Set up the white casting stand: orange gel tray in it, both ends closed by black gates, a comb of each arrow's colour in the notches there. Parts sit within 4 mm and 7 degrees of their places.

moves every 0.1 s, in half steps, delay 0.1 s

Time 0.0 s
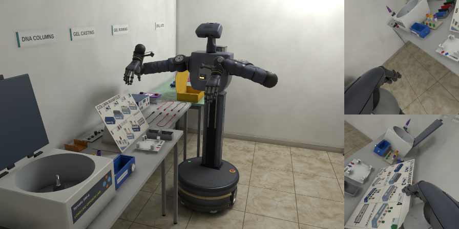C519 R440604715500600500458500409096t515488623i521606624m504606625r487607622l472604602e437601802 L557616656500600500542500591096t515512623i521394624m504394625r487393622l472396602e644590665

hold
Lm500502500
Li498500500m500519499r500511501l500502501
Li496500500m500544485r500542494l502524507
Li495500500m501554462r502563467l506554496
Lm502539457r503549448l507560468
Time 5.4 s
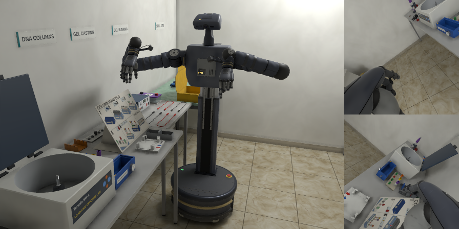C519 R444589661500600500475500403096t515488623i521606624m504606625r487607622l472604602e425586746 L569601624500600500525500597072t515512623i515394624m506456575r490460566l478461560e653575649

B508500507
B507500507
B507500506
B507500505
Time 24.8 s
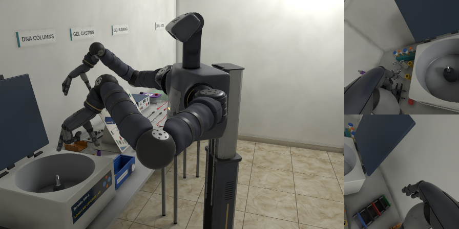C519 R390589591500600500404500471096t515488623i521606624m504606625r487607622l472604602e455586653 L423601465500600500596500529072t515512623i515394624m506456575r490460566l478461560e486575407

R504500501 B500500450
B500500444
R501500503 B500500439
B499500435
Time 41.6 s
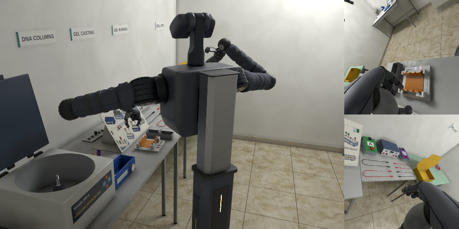C519 R559589685500600500454500589096t515488623i521606624m504606625r487607622l472604602e630586635 L443646620493599514415501447020t515478624i515430626m506456574r490460566l478461560e394592528

L426500450498434495500t500497500
L427500455498434495500t500501500i500502500
L426500457499434496500t500495499i500507499m500500499r500500499l501500499
L424500458499432496500t500499500i500503500m500500501r499500500l501500500
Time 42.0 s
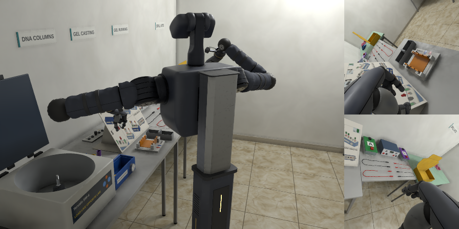C519 R559589685500600500454500589096t515488623i521606624m504606625r487607622l472604602e630586635 L427646610491599509451503413014t515474624i515433626m506456574r490460566l478461560e394585509

L422500457499432496500t501493499i501507498m500500499r500500499l500500499
L421502459499434496500t500501500i500497500m500500501r500500501l500500501
L420508463501434496500
L419516465501432496500i499496501
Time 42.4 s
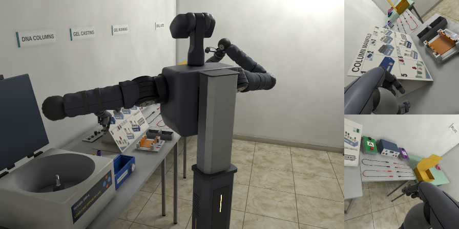C519 R559589685500600500454500589096t515488623i521606624m504606625r487607622l472604602e630586635 L410646601491599504499504400009t515470624i516437625m506456574r490460566l479461560e396579498

L418526467501432496500
L418532469503432497500r500500499l500500499
L417534471503432497500
L416534472503434497500
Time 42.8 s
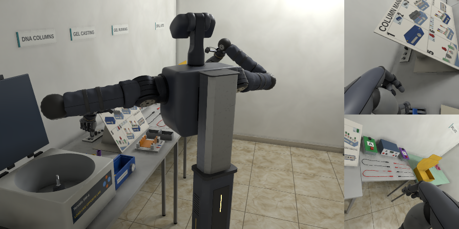C519 R559589685500600500454500589096t515488623i521606624m504606625r487607622l472604602e630586635 L392652593492600502548505412012t515472624i515435625m506456574r490460566l479461560e397579495

L416534474503434499500
L415534476504432499500
L414534478504432499500
L416534481504434499500e492524533
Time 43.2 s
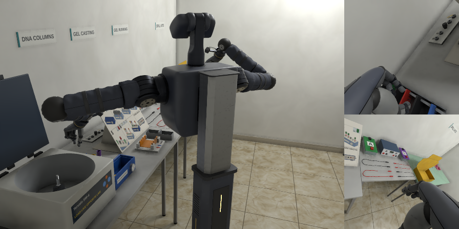C519 R559589685500600500454500589096t515488623i521606624m504606625r487607622l472604602e630586635 L374659588493600501584506447012t515472624i515435625m506456574r490460566l478461559e396584499

L419534484504436501500
L424530486504442501500
L446526489502456501500
L468516495501474503500
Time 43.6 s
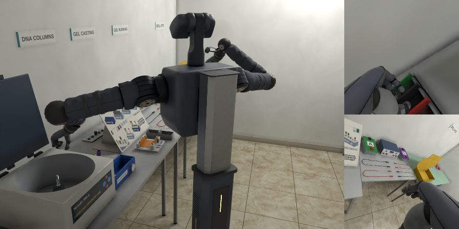C519 R559589685500600500454500589096t515488623i521606624m504606625r487607622l472604602e630586635 L356666584493600501599507489012t515472624i515435625m506456574r490460566l478461559e395589507

L488508498499488502500
hold
hold
hold
